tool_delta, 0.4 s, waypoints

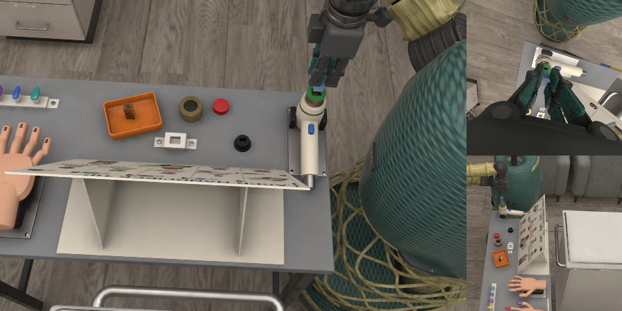R 192 665 512, -1 100 -1, -4 -1 -100, 13. Camera 844, 4 89 45, 100 -4 0

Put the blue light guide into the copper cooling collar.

R500500503500501500494
